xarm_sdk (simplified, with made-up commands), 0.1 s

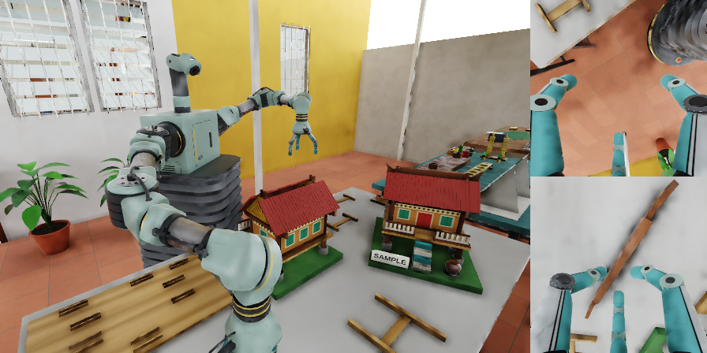R 501 -610 51, 0 0 -100, -57 82 0, 40, tips 0 -28 146, 24 14 147, -25 14 146. L 435 379 216, 0 0 -100, -60 -80 -1, 129, tips 0 73 146, 63 -36 146, -63 -36 147. Base. Camera 612 -908 530, -26 91 -33, 96 27 -2
right.set_servo_cartesian([500.7, -610.2, 51.3, -179.8, 0.2, -144.9])
right.set_gripper_position(241)
right.move_thumb(0.0, -28.0, 146.5)
right.move_index(24.3, 13.9, 146.8)
right.move_middle(-24.6, 14.3, 146.4)
left.set_servo_cartesian([434.8, 379.0, 215.9, -179.7, 0.0, -37.1])
left.set_gripper_position(773)
left.move_thumb(0.0, 72.8, 146.3)
left.move_index(62.8, -36.2, 146.5)
left.move_middle(-62.8, -36.1, 147.1)
base.move(0.0, 0.0, 0.0)

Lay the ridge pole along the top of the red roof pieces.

right.set_servo_cartesian([501.2, -609.1, 29.6, -179.7, 0.2, -144.9])
right.set_gripper_position(185)
right.move_thumb(0.0, -23.0, 146.5)
right.move_index(19.3, 10.9, 146.8)
right.move_middle(-20.6, 12.4, 146.4)
left.set_servo_cartesian([434.8, 378.8, 216.0, -179.7, 0.0, -37.1])
left.move_index(62.3, -36.6, 147.3)
left.move_middle(-63.0, -36.3, 147.0)
base.move(0.0, -0.1, 0.0)
